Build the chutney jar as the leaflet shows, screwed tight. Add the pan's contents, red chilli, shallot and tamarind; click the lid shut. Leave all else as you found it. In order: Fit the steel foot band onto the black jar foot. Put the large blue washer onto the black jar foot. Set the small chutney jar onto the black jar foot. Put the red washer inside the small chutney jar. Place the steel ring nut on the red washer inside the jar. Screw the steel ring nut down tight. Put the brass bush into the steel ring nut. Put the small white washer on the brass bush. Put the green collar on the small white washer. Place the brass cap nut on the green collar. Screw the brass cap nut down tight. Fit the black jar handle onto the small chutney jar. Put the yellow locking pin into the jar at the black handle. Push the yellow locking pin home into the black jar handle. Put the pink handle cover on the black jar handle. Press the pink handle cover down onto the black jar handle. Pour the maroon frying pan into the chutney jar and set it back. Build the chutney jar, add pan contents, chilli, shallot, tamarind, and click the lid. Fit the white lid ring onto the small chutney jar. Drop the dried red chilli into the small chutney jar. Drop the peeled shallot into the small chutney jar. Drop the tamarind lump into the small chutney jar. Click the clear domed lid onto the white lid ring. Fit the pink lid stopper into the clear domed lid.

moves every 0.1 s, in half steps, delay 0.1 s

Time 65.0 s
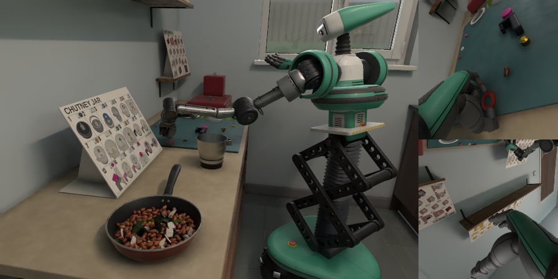C519 R598521706430451551435516426096t515488623i521606624m504606625r487607622l472604602e727546670 L460611555489599504509505401020t517478607i518430608m506456564r490458557l478459552e542570553

R564592567374534484500
R565600539378532484500
R567600513384532483500
R565594487392530483500
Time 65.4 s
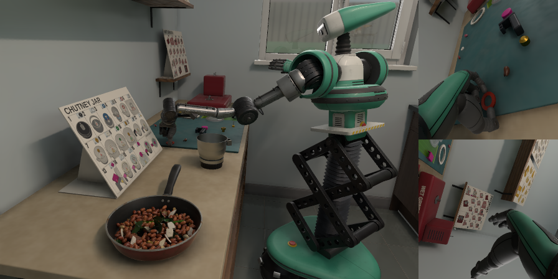C519 R612543723445524580418466454096t515488623i521606624m504606625r487607622l472604602e737543665 L460611555489599504509505401020t517478607i518430608m506456564r490458557l478459552e542570553

R564586467400530484500
R560574453410530483500
R556560447422528480500e517488487
R548542450434526479500
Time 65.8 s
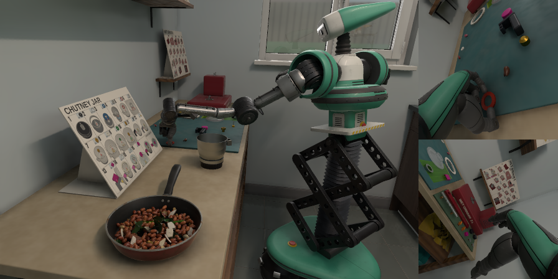C519 R627564716467580550408460503096t515488623i521606624m504606625r487607622l472604602e743538661 L460611555489599504509505401020t517478607i518430608m506456564r490458557l478459552e542570553

R543530456446524480500
R537518465458522481500
R534512471468522483500
R530506479477520486500
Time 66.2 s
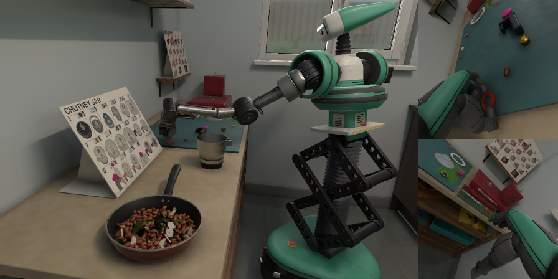C519 R637572705486598517407481533096t515488623i521606624m504606625r487607622l472604602e745536659 L460611555489599504509505401020t517478607i518430608m506456564r490458557l478459552e542570553

R525502484481516488500e500504500
R519500488485514489500e496508502
R515500491489512491500e496506502
R512496495495508492500
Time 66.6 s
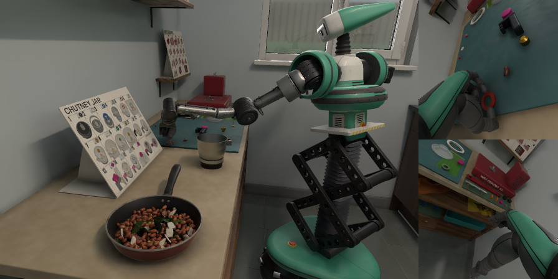C519 R643573701496600503412495546096t515488623i521606624m504606625r487607622l472604602e745536659 L460611555489599504509505401020t517478607i518430608m506456564r490458557l478459552e542570553

R508500497498504494500
R502498500498502498500
R500500500
hold
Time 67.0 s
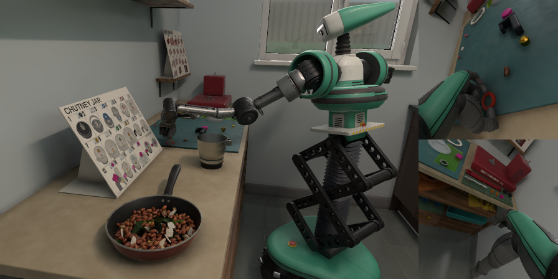C519 R645573700500600500414500550096t515488623i521606624m504606625r487607622l472604602e745536659 L460611555489599504509505401020t517478607i518430608m506456564r490458557l478459552e542570553

hold
L500492500
L500480502
L507462509
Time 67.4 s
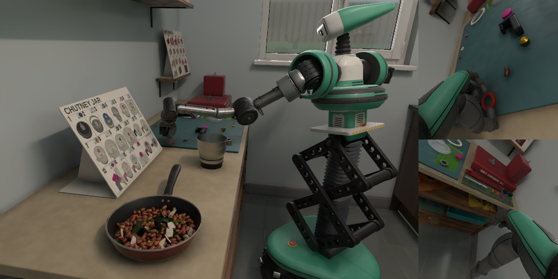C519 R645573700500600500414500550096t515488623i521606624m504606625r487607622l472604602e745536659 L460610555489599503509504401020t517478607i518430608m506456564r490458557l478459552e542570553

L516446523500498502500
L532432546500496500500
L548430566500496500500
L561454585502494500500
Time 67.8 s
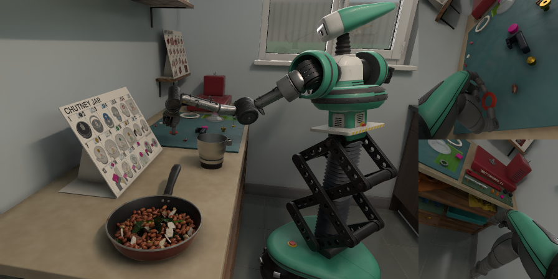C519 R645573700500600500414500550096t515488623i521606624m504606625r487607622l472604602e745536659 L465598562488599503511504401020t517478607i518430608m506456564r490458557l478459552e544571559

L570480597502494500500e561530581
L574496600500494498500e571528581
L575498602500494498500e576524572
L575500602500496498500e579522564
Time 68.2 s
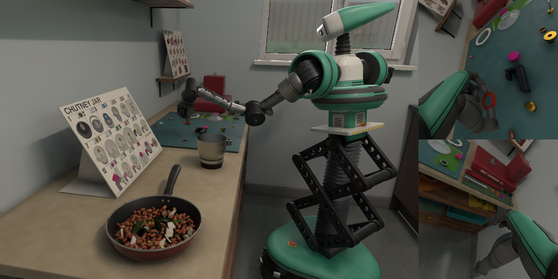C519 R645573700500600500414500550096t515488623i521606624m504606625r487607622l472604602e745536659 L480594582488599503516505401020t517478607i518430608m506456564r490458557l478459552e556577576

L574500600500496500500e578524544
L574500598500494500500e575538512
L574498598502494500500e567546485
L574500600502494498500t501498499i500505498e554546468
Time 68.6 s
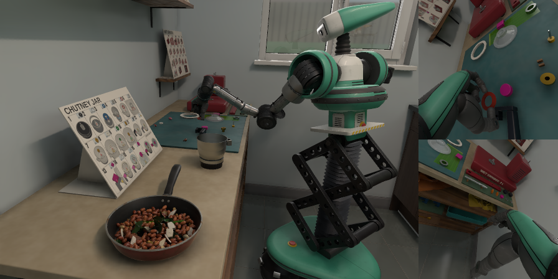C519 R645573700500600500414500550096t515488623i521606624m504606625r487607622l472604602e745536659 L495594604488599502520504402020t517478607i518430608m506456564r490458557l478459552e573583585

L574502600502494498500e541542461
L574502600502494500500e528534456
L574502600502494500500e514528455
L572500600502494500500e497518458
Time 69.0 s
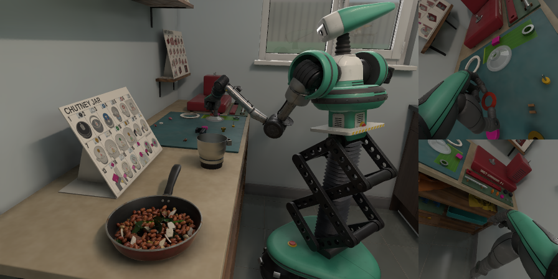C519 R645573700500600500414500550096t515488623i521606624m504606625r487607622l472604602e745536659 L511594626488599501524504403020t518478607i517431608m506456564r490458557l478459552e583592577

L572502598502494500500e483510463
L572502598502494500500e470500472
L572502598e459492483
L572500600502494500500e450482498
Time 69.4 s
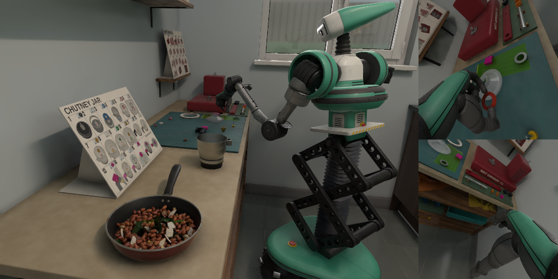C519 R645573700500600500414500550096t515488623i521606624m504606625r487607622l472604602e745536659 L527594647488599501528505404020t518478607i517431608m506456564r490458557l478459552e580594570

L570502599502494500500e449472510
L566510593502494500500t499497499e456468522
L557520584500494500500e462468525
L537538555e473480510
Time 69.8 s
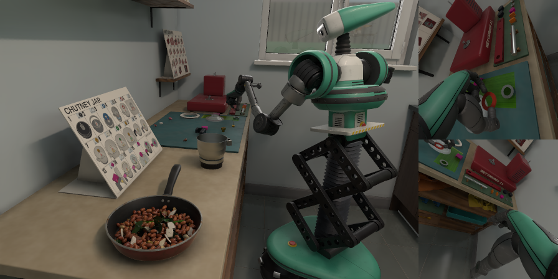C519 R645573700500600500414500550096t515488623i521606624m504606625r487607622l472604602e745536659 L542595668488599501532505405020t518478607i517431608m506456564r490458557l478459552e570589572

L514546527502498500500e492496495
L499532508
L496510500
hold
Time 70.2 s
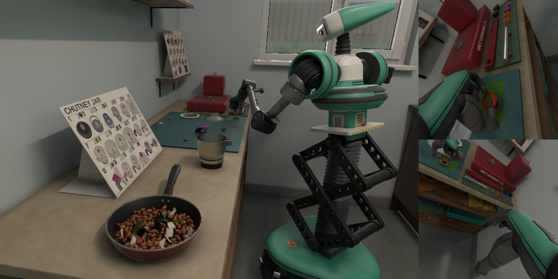C519 R645573700500600500414500550096t515488623i521606624m504606625r487607622l472604602e745536659 L546602674488599501533505406020t518478607i517431608m506456564r490458557l478459552e567587573

L498500498
hold
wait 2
L498498498t498497498
hold
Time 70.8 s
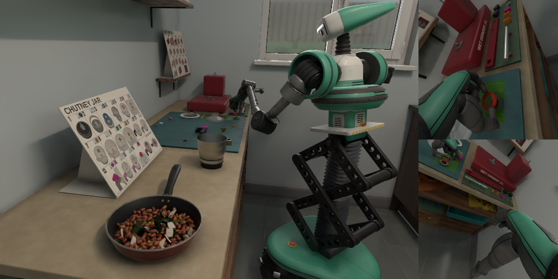C519 R645573700500600500414500550096t515488623i521606624m504606625r487607622l472604602e745536659 L546602674488599501533505406020t518478607i517431608m506456564r490458557l478459552e567587573

hold
Lt499498499
Lm500500501
L500504500r500500501l501500501
